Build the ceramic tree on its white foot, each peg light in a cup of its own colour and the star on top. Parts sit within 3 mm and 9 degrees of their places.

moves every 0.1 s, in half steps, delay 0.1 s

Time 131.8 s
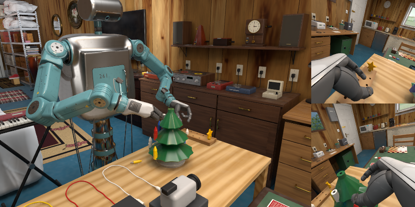C517 R496579455548560564580500440025t515519624i515575626m506544574e387574459 L536613531505557418400499494013t515473624i515433625m506457573e513569639

R436536488502534499500 L504524525502482499500
R436536488502534499500 L502514513502490499500
R438534487502534499500 L501506504500496500500
R443532488502532499500
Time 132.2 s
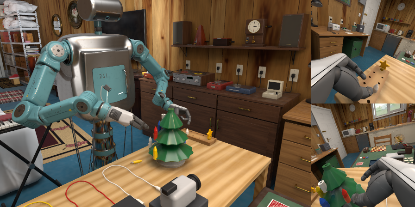C517 R483587452564558550562500422025t515519624i515575626m506544574e369579466 L537619537516557420402500480013t515473624i515433625m506457573e508573640

R450530490502528499500
R460524493502522499500
R474516495500516500500
R485510496500508500500
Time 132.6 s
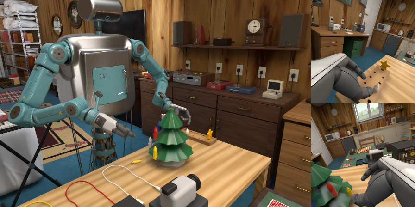C517 R472593449574557536544500410025t515519624i515575626m506544574e359584477 L537619537517557420402500479013t515473624i515433625m506457573e507573640

hold
hold
hold
L501508492
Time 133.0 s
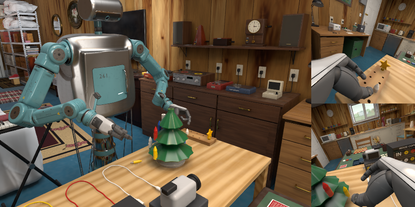C517 R470594449575557534541500409025t515519624i515575626m506544574e357584480 L537619537517557420402500480013t515473624i515433625m506457573e508573640

L505514481
L507520472
L507522467
L507520470
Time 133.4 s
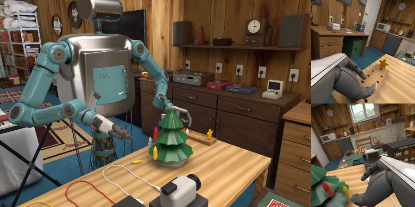C517 R470594449575557534541500409025t515519624i515575626m506544574e357584480 L538622534517557420402500479013t515473624i515433625m506457573e507576636

L505516476e501514474
L502514483
L502510486
L502506493
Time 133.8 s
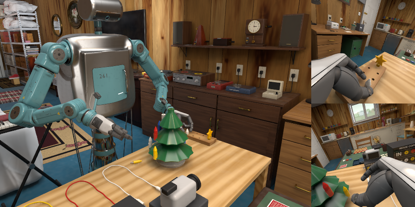C517 R470594449575557534541500409025t515519624i515575626m506544574e357584480 L539625528517557420402500480013t515473624i515433625m506457573e506580631

hold
L500500500
hold
Lt500497500i500502500
Lt500495500i500504500
Lt500495500
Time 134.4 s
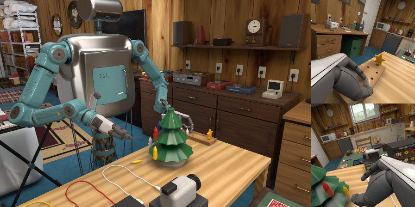C517 R470594449575557534541500409025t515519624i515575626m506544574e357584480 L539626527517557420402500480011t515471624i515434625m506457573e506580630

Lt500495500i501504500
Lt500495500i501504500
Lt500495500i501504500
Lt500501500i500504500
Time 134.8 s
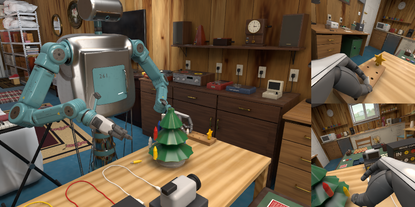C517 R470594449575557534541500409025t515519624i515575626m506544574e357584480 L539626527517557420402500480004t516466625i516438625m506457574e506580630

Lt500496498i500503499
Lt500491497i500507498m500500498
Lt501485495i501511496m500500497
L500498500i502511496m500500497
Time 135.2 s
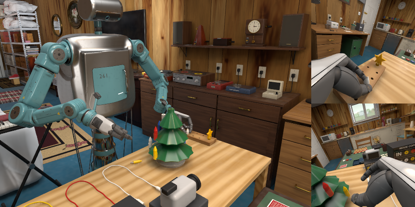C517 R470594449575557534541500409025t515519624i515575626m506544574e357584480 L539626527517557420402500480003t516466624i515439625m506457573e506580630

L500486500i502512496m500500497
L499470498m500500497
L497454492m500500497
L490442483m500500497e514494492
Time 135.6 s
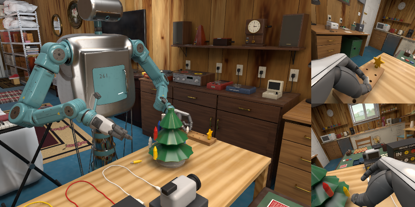C517 R470594449575557534541500409025t515519624i515575626m506544574e357584480 L539622527517557420402500479002t515465624i516440625m506456569e506579630

L475436461500498500500e510508470
L462436443m500500497e499526446
L456436433500496500500e490534430
L454436432m500500497e487534420
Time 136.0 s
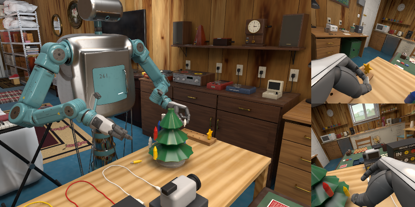C517 R470594449575557534541500409025t515519624i515575626m506544574e357584480 L534610520517557420402500479002t515465624i516440625m506456566e508581624

L456436433500498500500e485530414
L456438433500496500500e483526408
L455436434m500499499e481518402
L455436434500498500500e479510400
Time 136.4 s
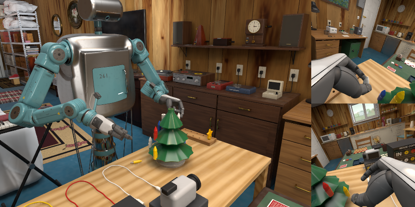C517 R471594449575557534541500409025t515519624i515575626m506544574e357584480 L524594503520557421403500475002t515465624i516440625m506456564e505588606

L456438433500498500500e479502396
L456436433500496500500e476494395
L455436434e474486397
L456440435499496498500e473478402
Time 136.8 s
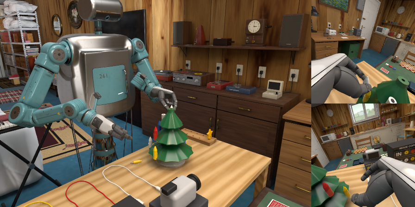C517 R471594449575557534541500409025t515519624i515575626m506544574e357584480 L514580489522558421404500473002t515465624i516440625m506455563e500589583

L461458442
L469476453
L482502473
L494518489498500501500
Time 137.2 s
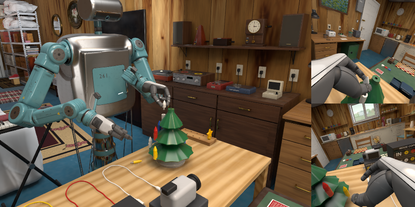C517 R470594449575557534541500409025t515519624i515575626m506544574e357584480 L506573478523557421404500472002t515465624i516440625m506455563e494584566

L499516498
L501506502
hold
hold
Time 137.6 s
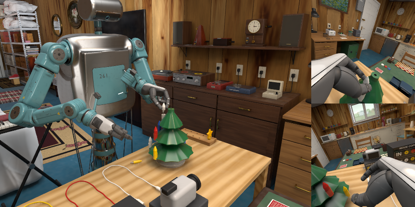C517 R470594449575557534541500409025t515519624i515575626m506544574e357584480 L506575477523557421404500472002t515465624i516440625m506455563e493585566

L500500500502500499500
L499502498504500495500
L499502498504500492500
L499504498504500489500
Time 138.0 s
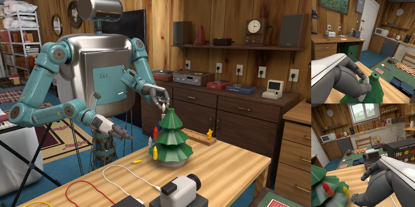C517 R470594449575557534541500409025t515519624i515575626m506544574e357584480 L506576477524557422404502472002t515465624i516440625m506455563e493585566

L500506497506498488500
L500508497506500491500
L499508498
L500510500
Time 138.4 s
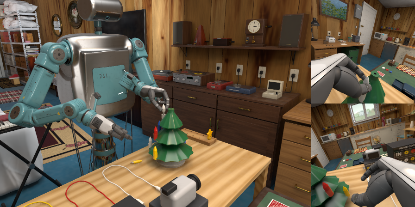C517 R470594449575557534541500409025t515519624i515575626m506544574e357584480 L506577476529558424405510472002t515465624i516440625m506455563e493584566

L500510500
L500510500e504500502
L500510500e505500504
L500508500e502500503
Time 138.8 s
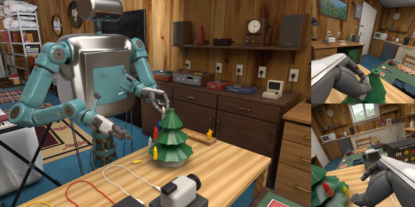C517 R470594449575557534541500409025t515519624i515575626m506544574e357584480 L506579477529558424405510472002t515465624i516440625m506455563e493585566

L500508500
hold
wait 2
Lt501494498i501506498
Lt500499500i500501500
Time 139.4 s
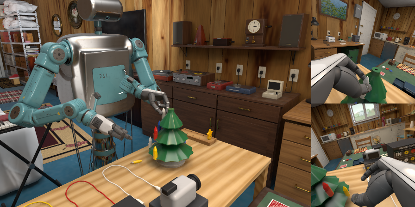C517 R470594449575557534541500409025t515519624i515575626m506544574e357584480 L506580477529558424405510472002t515465624i516440625m506455563e494585567

Lt500501500i500499500
Lt500502500i500498500
Lt500502500i500498500
Lt500503500i500498500
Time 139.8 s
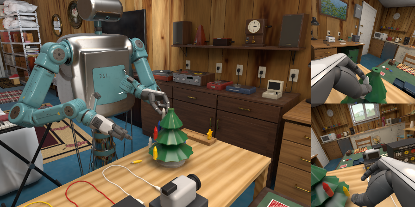C517 R470594449575557534541500409025t515519624i515575626m506544574e357584480 L506580477529558424405510472005t515466624i516438625m506455563e494585567

Lt500503500i500497500
Lt500504500m500499503
Lm500501504
Lt500503500m500501505
Lm500501504e487506502
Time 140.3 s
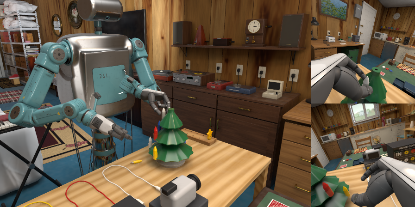C517 R470594449575557534541500409025t515519624i515575626m506544574e357584480 L506580477529559424405510472011t515471624i516434625m506455565e494585567

Lm500502505e465516507
Lm500502504e449522509
Lm500501503e443522508
L498496507m500500502
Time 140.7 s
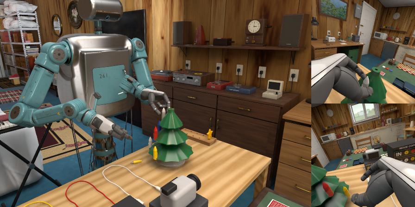C517 R470594449575557534541500409025t515519624i515575626m506544574e357584480 L506580476528559424405510472012t515472624i516434625m506458571e487588568

L495490516e496504508
L496484531m500499501e519502515
L502480546500506500500m500499501
L526496551503516500500
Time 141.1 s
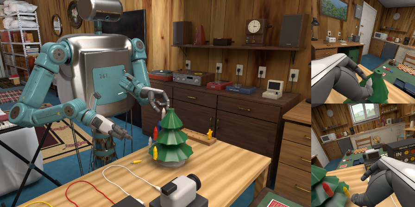C517 R470594449575557534541500409025t515519624i515575626m506544574e357584480 L505578480529558424405510472012t515473624i516434625m507458573e485590570

L561524547507528502500m500499501
L585542543507534502500
L591546541507536502500
L590546540507538502500
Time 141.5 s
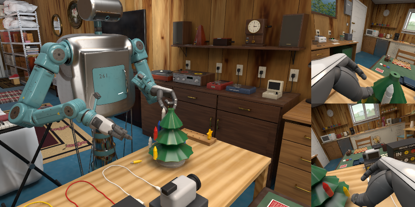C517 R470594449575557534541500409025t515519624i515575626m506544574e357584480 L516582490514562422401510490012t515473624i516434625m507457574e496591588

L590546540507538502500
L590548540507538502500
L590548539507538502500e576426583
L590548540506538505500e575414566
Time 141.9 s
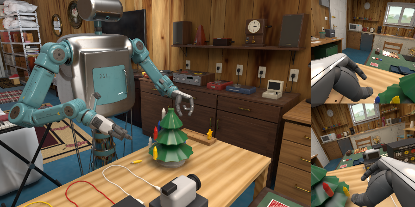C517 R470594449575557534541500409025t515519624i515575626m506544574e357584480 L534592499491566425402508519012t515473624i516434625m507457574e513582610

L590548540506538505500e571410544
L580540532505532504500e559418521
L559528525504522502500e544436505
L540520517503516500500e532450496
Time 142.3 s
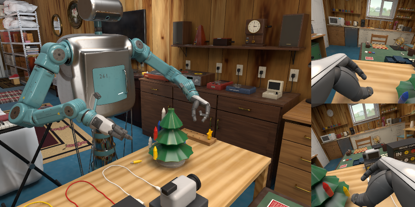C517 R471594449575557534541500409025t515519624i515575626m506544574e357584480 L552602507470568434411504545012t515473624i516434625m507457574e527564620

L534520515503514500500
L536520515504514502500
L540520517504514502500e515480484
L543520517503516500500
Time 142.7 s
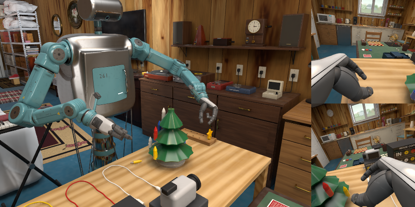C517 R470594449575557534541500409025t515519624i515575626m506544574e357584480 L560607511462570439416502554012t515473624i516434625m507457574e534554618

L539522515503518500500
L536520515503518500500
L531518511501516502500
L523514510501512502500
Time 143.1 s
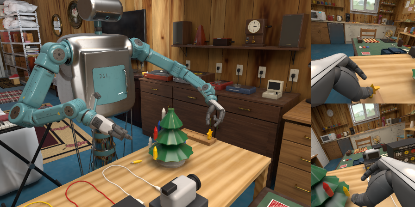C517 R470594449575557534541500409025t515519624i515575626m506544574e357584480 L569611515455571445423501564012t515473624i516434625m507457574e533558613

hold
hold
L495508494
L488516487
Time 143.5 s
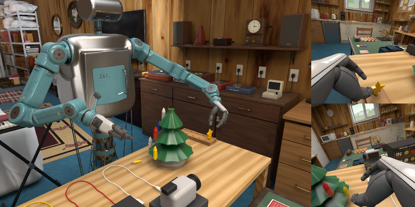C517 R470594449575557534541500409025t515519624i515575626m506544574e357584480 L572613516452570448427500568012t515473624i516434625m507457574e532560610

L481526482502498499500
L479528479
L481528479
L485524484
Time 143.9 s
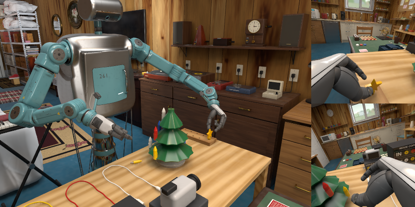C517 R470594449575557534541500409025t515519624i515575626m506544574e357584480 L569617512452571448426500568012t515473624i516434625m507457574e531562607

L488518487
L491512492
L496506495
L499502498
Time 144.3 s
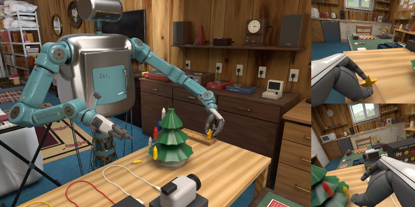C517 R470594449575557534541500409025t515519624i515575626m506544574e357584480 L566621510452571448426500567012t515473624i516434625m507457574e530565605

hold
hold
Lt500498500i499502500
Lt500495500i500505500
hold
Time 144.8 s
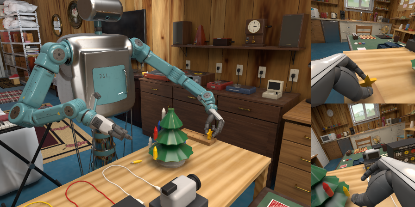C517 R470594449575557534541500409025t515519624i515575626m506544574e357584480 L566622509452571448426500567011t515472624i515435625m507457574e530565605

Lt500496500i501505500
Lt500496500i500505500
Lt500496500i500505500
Lt500496500i500505500
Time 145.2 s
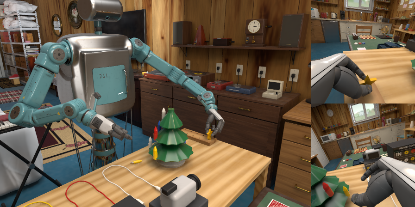C517 R470594449575557534541500409025t515519624i515575626m506544574e357584480 L566622509453571448426500567003t515466624i516441626m507457574e530565605

Lt500496500i501505500
Lt500496500i501506500
Lt500498499i501504499
Lt500494498i501507497m500500498
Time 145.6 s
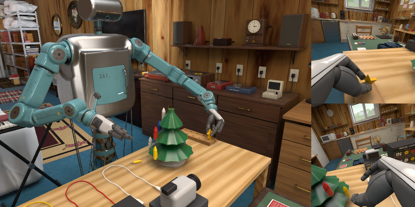C517 R470594449575557534541500409025t515519624i515575626m506544574e357584480 L566622509453571448426500567000t515464625i516444626m507457574e530565605

Lt500492497i501508496m500500497
L500498500t501490497i501504497m500500497
L500486500i501504497m500500497
L499468498m500500497
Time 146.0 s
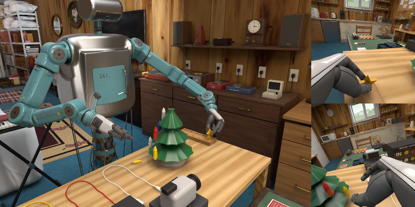C517 R470594449575557534541500409025t515519624i515575626m506544574e357584480 L566621509452571448426500567000t515464624i516445625m507456571e530565605

L490448493t501494498i501507498m500500497
L478434484
L460428467i501508497m500500497e525450513
L444428452500502500500
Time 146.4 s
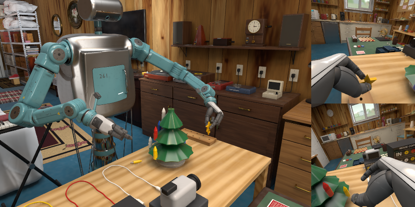C517 R470594449575557534541500409025t515519624i515575626m506544574e357584480 L562610507453571448426500567000t515463624i516445626m507456568e533559609

L436428448
L433428448t501493498m500500497
L433426448
L435426447498502501500
